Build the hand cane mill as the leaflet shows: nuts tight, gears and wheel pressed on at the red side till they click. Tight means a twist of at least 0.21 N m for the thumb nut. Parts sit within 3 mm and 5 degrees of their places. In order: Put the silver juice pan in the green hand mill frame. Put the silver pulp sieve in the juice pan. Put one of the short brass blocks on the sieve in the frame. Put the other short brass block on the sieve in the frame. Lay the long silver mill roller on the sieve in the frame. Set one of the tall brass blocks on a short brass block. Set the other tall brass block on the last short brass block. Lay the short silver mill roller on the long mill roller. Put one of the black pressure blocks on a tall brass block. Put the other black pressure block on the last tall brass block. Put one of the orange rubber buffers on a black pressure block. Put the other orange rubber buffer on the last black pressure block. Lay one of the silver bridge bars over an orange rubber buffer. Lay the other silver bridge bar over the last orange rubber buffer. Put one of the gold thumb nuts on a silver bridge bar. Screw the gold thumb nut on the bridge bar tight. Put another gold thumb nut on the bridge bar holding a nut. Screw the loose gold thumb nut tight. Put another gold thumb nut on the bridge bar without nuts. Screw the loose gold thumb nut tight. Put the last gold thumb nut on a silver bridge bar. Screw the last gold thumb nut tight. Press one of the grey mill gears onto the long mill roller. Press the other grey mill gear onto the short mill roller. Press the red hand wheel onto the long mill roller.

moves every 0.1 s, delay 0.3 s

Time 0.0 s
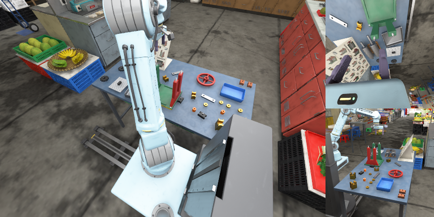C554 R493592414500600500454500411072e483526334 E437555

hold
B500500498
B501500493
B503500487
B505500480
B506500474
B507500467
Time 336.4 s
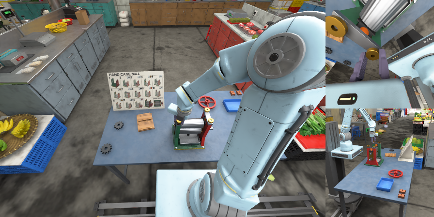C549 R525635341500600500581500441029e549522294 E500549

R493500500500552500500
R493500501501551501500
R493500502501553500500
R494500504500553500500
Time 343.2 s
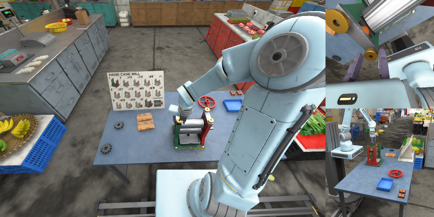C549 R527635342500600500594500467040e551522295 E500549

hold
hold
R500500499500503500500
R499500498500517500500
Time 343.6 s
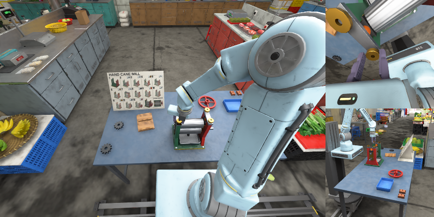C549 R525635342500600499594500467028e551522295 E500549

R498500496500534500500
R497500495500545500500
R496500495500550500500
R495500496501552500500
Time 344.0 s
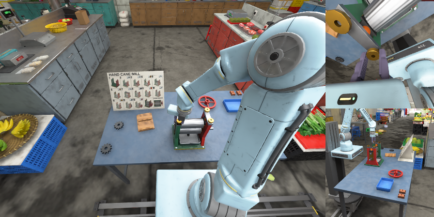C549 R525635342500600499590500457027e550522295 E500549

R494500497501551500500
R494500498500550500500
R494500499500551501500
R494500500500551500500
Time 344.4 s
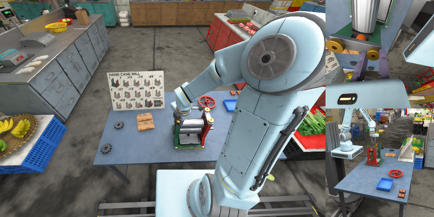C549 R523635340500600500539500408027e546521293 E500549

R494500502500552500500
R495500502500553500500
R496500504500554500500
R496500504500554500500
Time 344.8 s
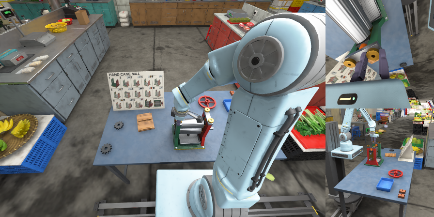C549 R521635340500600500465500406027e542521292 E500549

R497500505500554500500
R498500505500554500500
R500500506500555500500
R501500506500557500500
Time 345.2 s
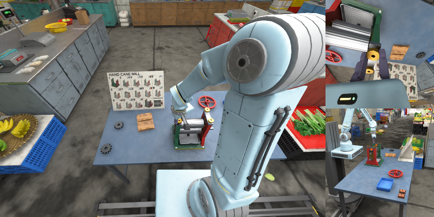C549 R519635342500600500408500460027e538522293 E500549

R502500505501557500500
R504500505501558500500
R505500504500559500500
R506500503500559500500
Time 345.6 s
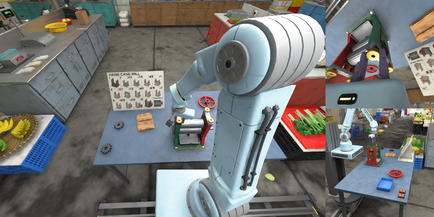C549 R519635345500600500409500541027e535522294 E500549

R506500501500559500500
R506500500500559500500
R506500498500558500500
R506500497501559500500
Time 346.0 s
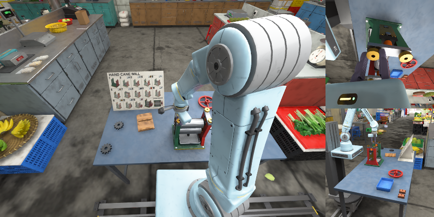C549 R521635347501600500472500596027e531523294 E500549

R505500496501558500500
R504500495500558500500
R503500494500555500500
R502500495501548500500
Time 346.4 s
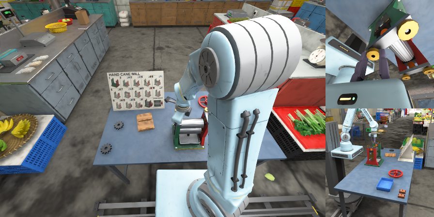C549 R524635346501600500557500583027e528523292 E500549

R501500496501532500500
R501499498500514500500
R501499500500503500500
hold
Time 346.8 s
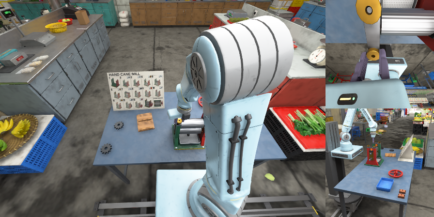C549 R525635344500600499599500517027e524523290 E500549

R500499500500499500514
R500499500500499500513
R500500500
hold
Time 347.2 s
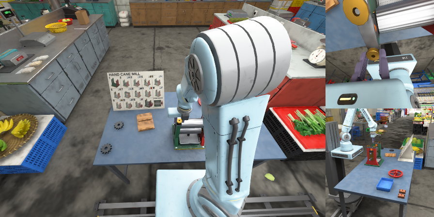C549 R526635344500600499600500505027e524523290 E500549

hold
R501500502500490500500
R503500505500473500500
R502500508500458500500
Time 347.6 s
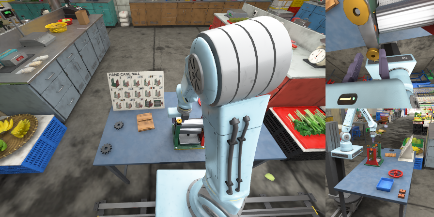C549 R526635344500600500600500505040e524523290 E500549

R498499508500448500500
R495499507500443500500
R493500506500442500500
R492500505500442500500
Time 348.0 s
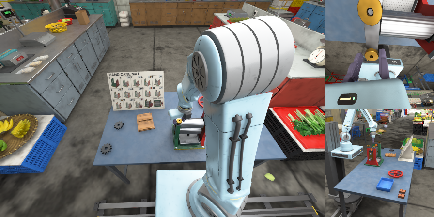C549 R526635346500600500592500540040e526523291 E500549

R490500503500442500500
R490500500500441500500
R491500498500442500500
R492500497500442500500
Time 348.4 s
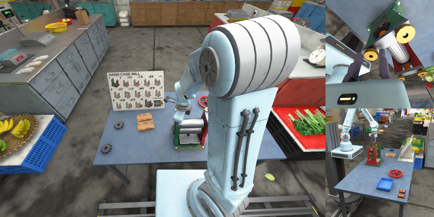C549 R523635348500600500530500596040e529523294 E500549

R492500495500442500500
R493500493500441499500
R495500491500441499500
R498500491500443500500
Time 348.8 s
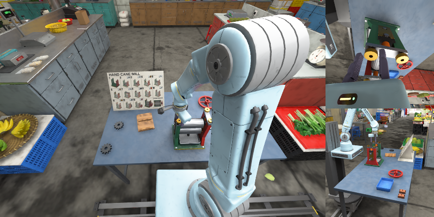C549 R520635348500600500446500584040e532523295 E500549

R499500491500444500500
R501500491500445500500
R503500492500446500500
R505500493500447500500
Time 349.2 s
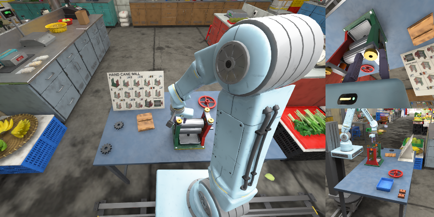C549 R517635344500600500401500512040e536522294 E500549

R506500493500447499500
R506500494500448499500
R507500496500448500500
R508500498500449500500
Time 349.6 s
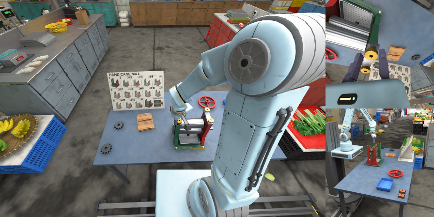C549 R518635341499600500423500436040e540521292 E500549

R509500500500450500500
R508500501499450500500
R508500502499449500500
R507500504500448500500
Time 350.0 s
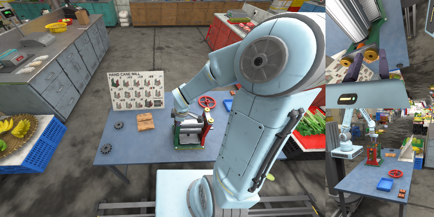C549 R521635339500600500490500401040e543521292 E500549

R507500506500447500500
R506501507500447500500
R504501508500449500500
R502500507500453500500
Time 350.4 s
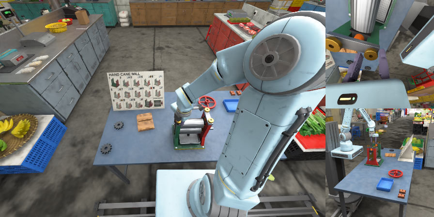C549 R525635340500600500561500421040e548521293 E500549

R501500506500461500500
R501500504500478500500
hold
R500500500500499500500
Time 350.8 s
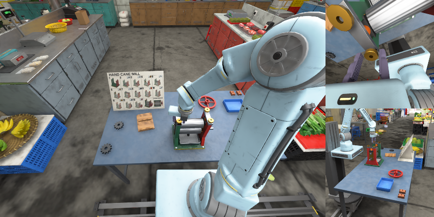C549 R527635343500600500599500485040e553523296 E500549

hold
hold
R497500500
R495500500500500500478
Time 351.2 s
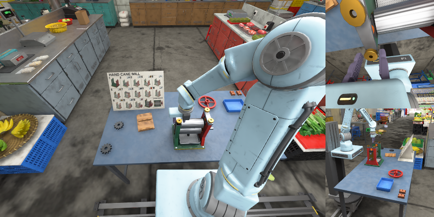C549 R527635344500600500600500505040e554523297 E500549

hold
hold
hold
hold
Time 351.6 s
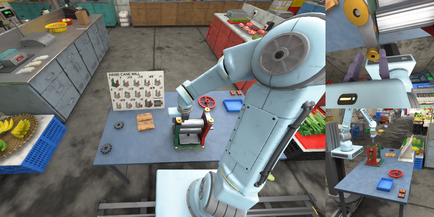C549 R526635344500600500600500506036e554523297 E500549

hold
R500500499500503500500
R500500498500517500500
R500500496500534500500
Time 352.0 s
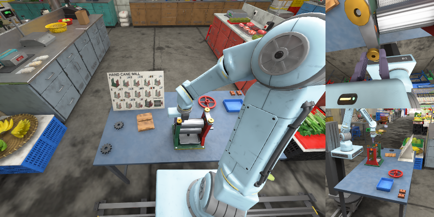C549 R526635344500600500600500505027e554523297 E500549

R499500494500545500500
R497500494500551500500
R496500494500554500500
R495500495500553501500
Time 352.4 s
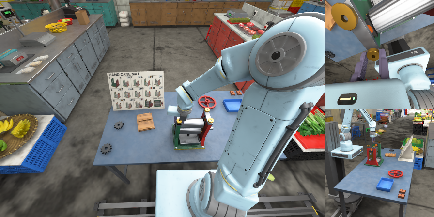C549 R525635343500600500596500471027e552523296 E500549

R494500496500553501500
R494500497500553500500
R493500499500553500500
R493500500501553500500
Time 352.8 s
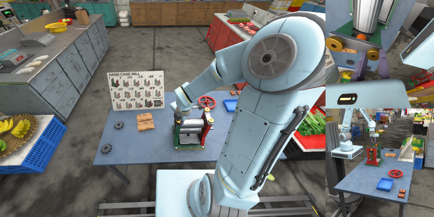C549 R524635341500600500547500412027e547522294 E500549

R493500501501552500500
R493499503500553500500
R494499504500552500500
R495499505501554500500
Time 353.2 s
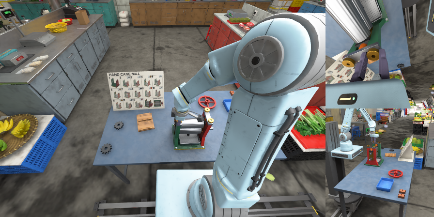C549 R521635340500600500469500405027e543521293 E500549

R496499506501553500500
R497499507501553500500
R498499507501554500500
R500499507501555500500
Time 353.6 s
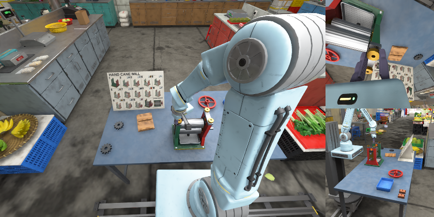C549 R519635342500600500410500456027e539522293 E500549

R501499507501555500500
R503499507501557500500
R504499506500558500500
R505499505500558500500
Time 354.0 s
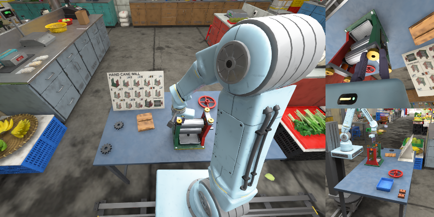C549 R519635345500600500406500534027e535522294 E500549

R506499504500558500500
R507499502501558500500
R507499501501558500500
R507499499500559500500
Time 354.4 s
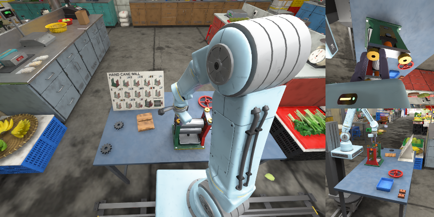C549 R521635347500600500466500594027e532523294 E500549

R507499497500558500500
R506499496500557500500
R505499495500557500500
R504499494500554500500
